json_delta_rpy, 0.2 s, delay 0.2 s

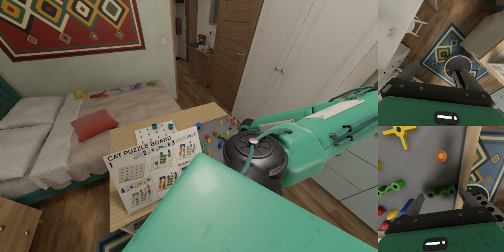R 121 -620 45, 1 0 -100, -95 30 -1, 92. L 519 460 447, 0 0 -100, 0 -100 0, 110. Base. Head -55 43. Camera 100 -68 696, 42 -60 -68, -82 -57 0

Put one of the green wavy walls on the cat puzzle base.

{"right": {"position": {"x": -0.1, "y": -0.1, "z": -1.2}}}
